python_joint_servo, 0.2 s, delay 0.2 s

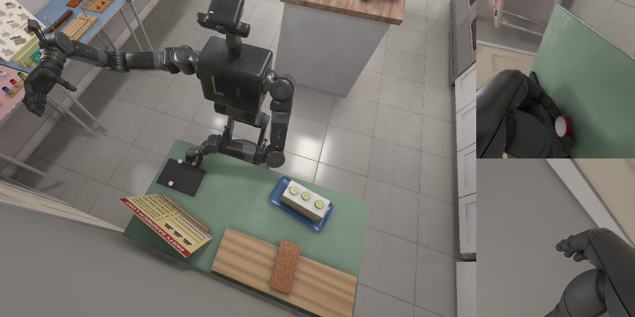R joints 69 73 -17 94 -81 60 -107, 477 -381 1473, 43 88 -17, 90 -43 5, 96, tips 15 -12 123, 21 106 124, 4 106 125, -13 107 122, -28 104 102. L joints 31 13 -73 107 -157 59 156, 317 -128 865, 45 -5 -89, 10 99 0, 15, tips 15 -25 124, 15 -66 125, 6 -43 74, -10 -40 66, -21 -39 60. Torso joints 389. Base. Camera 683 306 1993, -38 -17 -91, -37 93 -2
right.servo_j([1.201, 1.272, -0.305, 1.638, -1.412, 1.039, -1.870])
right.gripper.move(0.096)
right.move_thumb(0.015, -0.012, 0.123)
right.move_index(0.021, 0.106, 0.124)
right.move_middle(0.004, 0.106, 0.125)
right.move_ring(-0.013, 0.107, 0.122)
right.move_little(-0.028, 0.104, 0.102)
left.servo_j([0.546, 0.224, -1.278, 1.869, -2.738, 1.026, 2.715])
left.gripper.move(0.015)
left.move_thumb(0.015, -0.025, 0.124)
left.move_index(0.015, -0.066, 0.125)
left.move_middle(0.006, -0.043, 0.074)
left.move_ring(-0.010, -0.040, 0.066)
left.move_little(-0.021, -0.039, 0.060)
torso.move(0.389)
base.move(0.000, 0.000, 0.000)

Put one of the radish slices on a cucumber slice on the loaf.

left.servo_j([0.546, 0.224, -1.278, 1.866, -2.737, 1.024, 2.714])
left.gripper.move(0.009)
left.move_thumb(0.015, -0.029, 0.124)
left.move_index(0.015, -0.064, 0.125)
left.move_ring(-0.010, -0.041, 0.066)
left.move_little(-0.021, -0.039, 0.059)
